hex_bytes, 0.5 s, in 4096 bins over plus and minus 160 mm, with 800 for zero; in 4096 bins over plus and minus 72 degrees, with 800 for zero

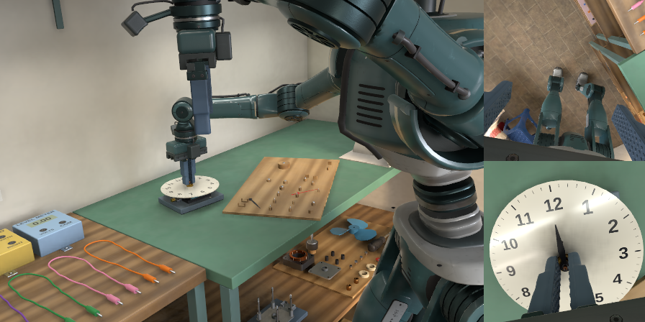R -183 503 1350, -3 100 1, 75 2 66, 11. L -63 161 694, 0 100 0, -3 0 100, 110. Base. Camera 571, -2 32 95, 100 5 0

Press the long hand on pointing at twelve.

7FF7FE8028067FF800C3B800800800800800800000800800800
